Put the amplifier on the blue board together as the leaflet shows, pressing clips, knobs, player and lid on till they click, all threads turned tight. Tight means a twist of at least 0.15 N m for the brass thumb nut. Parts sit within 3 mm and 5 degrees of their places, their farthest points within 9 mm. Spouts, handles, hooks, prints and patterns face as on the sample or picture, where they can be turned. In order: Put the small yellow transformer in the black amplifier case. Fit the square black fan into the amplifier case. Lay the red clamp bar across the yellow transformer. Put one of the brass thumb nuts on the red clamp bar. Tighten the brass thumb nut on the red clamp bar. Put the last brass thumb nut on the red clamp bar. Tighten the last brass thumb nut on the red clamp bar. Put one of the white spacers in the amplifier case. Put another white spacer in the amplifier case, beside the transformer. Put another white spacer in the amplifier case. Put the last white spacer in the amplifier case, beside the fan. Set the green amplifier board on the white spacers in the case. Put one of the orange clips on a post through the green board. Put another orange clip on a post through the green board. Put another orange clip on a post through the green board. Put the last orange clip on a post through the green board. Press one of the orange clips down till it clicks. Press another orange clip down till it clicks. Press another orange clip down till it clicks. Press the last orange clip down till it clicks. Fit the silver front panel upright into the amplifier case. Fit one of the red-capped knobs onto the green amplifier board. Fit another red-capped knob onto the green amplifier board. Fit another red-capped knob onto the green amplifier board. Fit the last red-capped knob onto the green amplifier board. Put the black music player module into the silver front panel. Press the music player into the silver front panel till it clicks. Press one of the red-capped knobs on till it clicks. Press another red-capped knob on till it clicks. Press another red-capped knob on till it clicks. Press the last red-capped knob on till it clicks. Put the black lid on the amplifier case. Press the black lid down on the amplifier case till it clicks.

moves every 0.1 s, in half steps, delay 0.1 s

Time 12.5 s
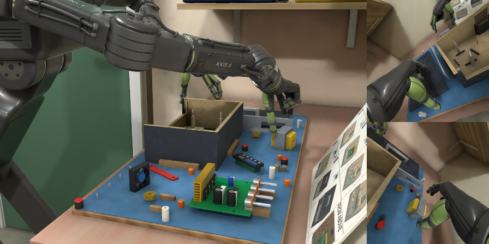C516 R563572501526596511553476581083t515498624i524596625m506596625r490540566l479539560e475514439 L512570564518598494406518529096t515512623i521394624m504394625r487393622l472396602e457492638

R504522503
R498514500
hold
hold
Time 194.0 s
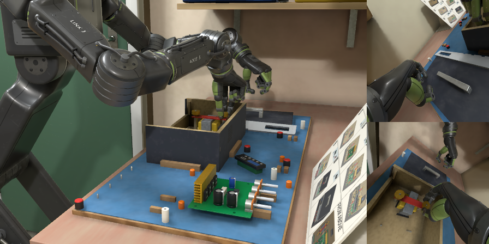C516 R526571520499600500564501577016t516531624i524561625m507563626r490540562l479539556e465533443 L561570577512598487434518573011t518472606i518434608m506457574r490460566l478461560e471538629

R498496500500548500500t500498500i500502500m500502500r500500502
R498496498500490500500t500497500i500504500m500504500
R498498498500442500500t500493500i500509500m500507500r500500501l500500501
R501500496500416500500t500493500m500506499r500500502l500500502
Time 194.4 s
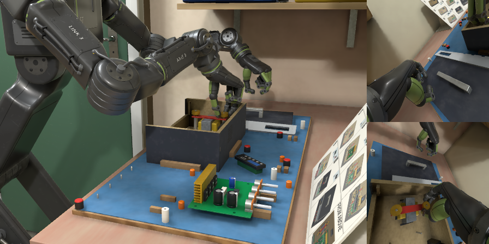C516 R526571520499600500576501565022t515528624i524565626m506566626r490540563l479539557e465533443 L561570577512598487434518573011t518472606i518434608m506457574r490460566l478461560e471538629

R500498498500406500500t500496500
R500496498500404500500i500501500m500501500r500500502
R498496500500402500500t500506500i500493500m500495500l500500501
R498496500502400498500i500493500m500495500
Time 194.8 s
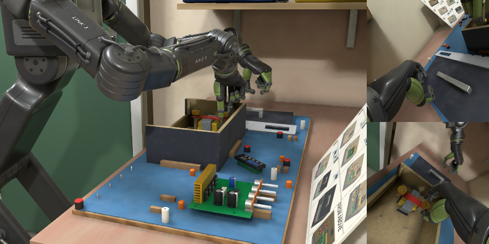C516 R527571519499600499517501599033t515523624i524571626m506571625r490540566l479539559e472526446 L561570576512598487434518573011t518472606i518434608m506457574r490460566l478461560e471538629

R498498502502402498500t500505500i500493500m500495500
R498498502500414500500t500504500i500493500m500495500
R498496500500442500500t500504500i500493499m500495500
R498498498500498498500t500499500i499498499m500495500
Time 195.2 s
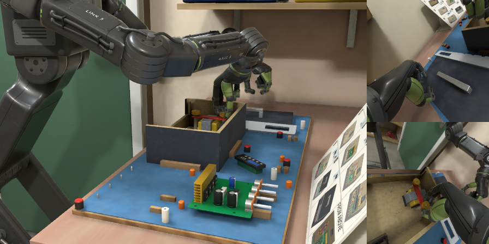C516 R526571520499600500453499588019t515529625i524562626m506564625r490540566l479539559e481521460 L561570577512598487434518573011t518472606i518434608m506457574r490460566l478461560e471538629

R499498496500552498500m500495500
R497498495500584500500m500495500
R497498495500596500500t500507499i499495499m500498499
R498498498500598500500t501514497i499492498m500495497r500500498l500500498
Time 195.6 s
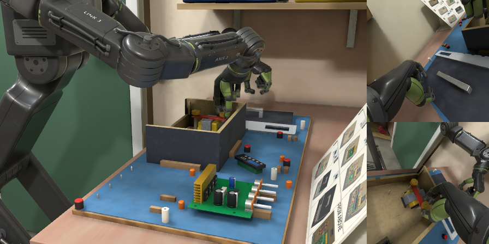C516 R526571520499600500490500600019t515527625i524562626m506561627r490540566l479539559e473526448 L561570576512598487434518573011t518472606i518434608m506457574r490460566l478461560e471538629

R498498500502598500500t502519494i499489497m499491495r500500497l501500497e455530461
R498498500502598500500e458540482
R496496499502596498500r500500497l501501497
R496496499500588498500r500500497
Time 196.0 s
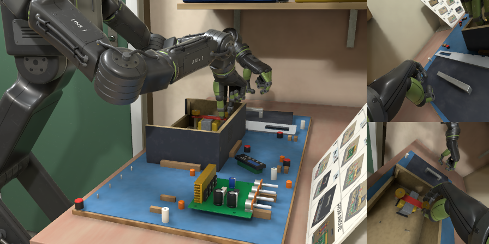C516 R526571520499600500558501581016t514530624i524561626m506561625r490540563l479539557e465533443 L561570576512598487434518573011t518472606i518434608m506457574r490460566l478461560e471538629

R498496502500572500500r500500497l500500498
R498496502500544500500r500500497l500500498
hold
Rt503517495r500501498l500501498
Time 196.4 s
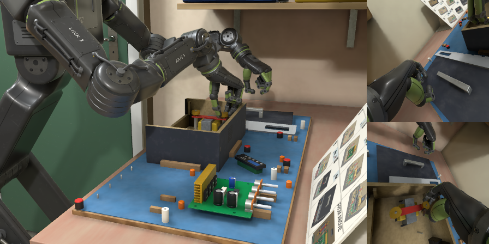C516 R526571520499600500587501549016t514530624i524561626m505561625r491540559l479540554e463537446 L561570576512598487434518573011t518472606i518434608m506457574r490460566l478461560e471538629

hold
Rt503513496i498492497m500494497
R498496500500496498500t501505499i499497499m500498499
R498496500500488500500t500499500i500501500m500501500r500499501l500499501
R496498497500468500500t500497500i500503500m500503500
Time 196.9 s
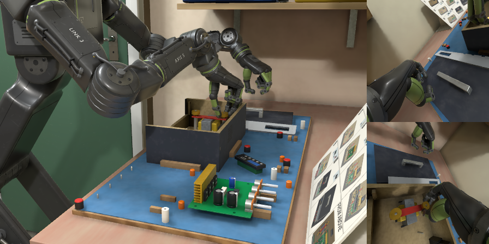C516 R526571520500600500586500551017t514529624i524561626m505561625r491541558l479541552e463537446 L561570576512598487434518573011t518472606i518434608m506457574r490460566l478461560e471538629

R496500497500448500500t500496500i500505500m500505500
R497500495498426500500t500493500i500510500m500510500r500500502l500499503
R499498496500412500500t501496500i500507500l500499504
R499498496500406500500m501504500r499500505l501499503
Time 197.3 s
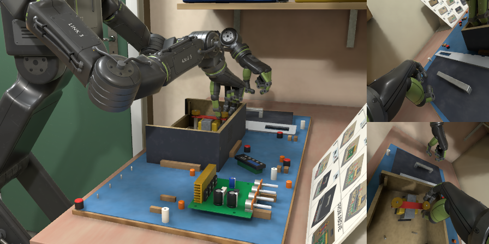C516 R526571519499600499556501583031t514523624i524570626m506569625r491540560l478539555e467530442 L561570577512598487434518573011t518472606i518434608m506457574r490460566l478461560e471538629

R500498498500404500500t501506500i500494500m501496500r499501506l501500504
R498498500502400500500
R498496502502400500500t500506500i500493500m500495500
R498496502502408500500t500505500i500493500m500495500
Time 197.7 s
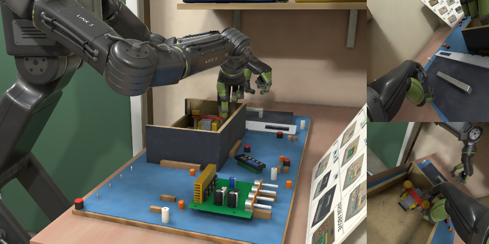C516 R527571519499600500488500599024t515527624i524566626m506567625r490540566l479539559e476524452 L561570576512598487434518573011t518472606i518434608m506457574r490460566l478461560e471538629

R498496502500424498500t500504500i500493500m500495500
R498498500500474498500t500499500i499497499m500495500
R498498498500532500500m500494500
R497500495500574500500t499504499i499496499m500499499
